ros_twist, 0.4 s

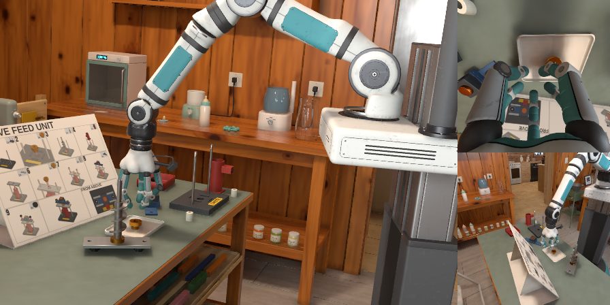R 638 -94 68, 2 -2 -100, 94 35 1, 40, tips 0 -28 147, 26 -9 146, 17 23 147, -17 23 147, -26 -9 147. Camera 313 1421 565, 6 -97 -22, -99 -7 8

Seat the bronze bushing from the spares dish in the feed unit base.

twist: {linear: {x: -0.005, y: 0.095, z: -0.035}, angular: {x: 0.03, y: 0.03, z: 0.00}}
gripper: {position: 0.040}
thumb: {thumb_x: 0.000, thumb_y: 0.000, thumb_z: 0.000}
index: {index_x: 0.000, index_y: 0.000, index_z: 0.000}
middle: {middle_x: 0.000, middle_y: 0.000, middle_z: 0.000}
ring: {ring_x: 0.000, ring_y: 0.000, ring_z: 0.000}
little: {little_x: 0.000, little_y: 0.000, little_z: 0.000}
